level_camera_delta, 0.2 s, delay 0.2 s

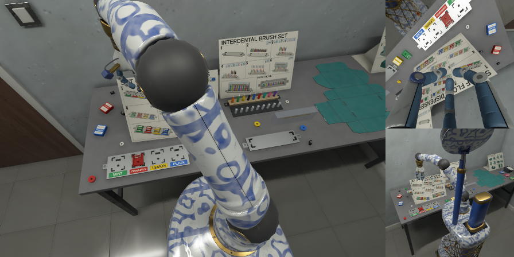R -190 464 484, -1 100 1, -54 -1 84, 14, tips 0 -16 147, 13 8 146, -13 7 146. Base. Head -10 57. Camera 800, 0 83 55, 100 0 0

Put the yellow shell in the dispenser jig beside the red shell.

R500500500500500500499i500500500m501500500 B529486500
